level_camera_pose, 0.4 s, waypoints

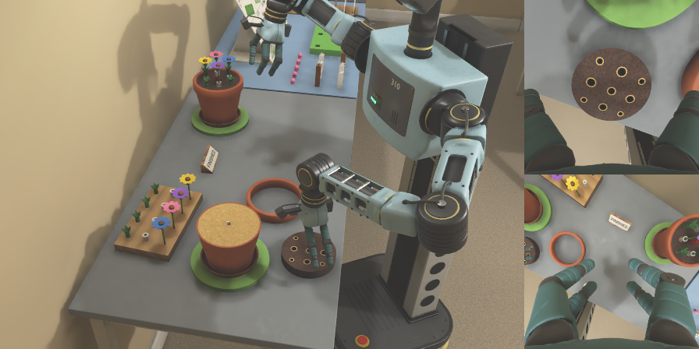R 3 708 1364, -24 97 -9, -35 0 94, 44, tips 18 -30 131, 19 30 131, -19 30 131, -19 -30 131. L 122 973 948, 0 100 1, -26 -1 97, 112, tips 19 94 113, 19 -94 114, -19 -93 114, -19 93 114. Base. Camera 1038, 0 63 78, 100 0 0
R501677591476597491465500594044t500500500i500500500m500500500r500500500 L531743487500600501474499597112t500500500i500500500m500500500r500500500 B500500500

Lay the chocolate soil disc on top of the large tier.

L531748487500600499474501597112t500494504i500505503m500506504r500494504
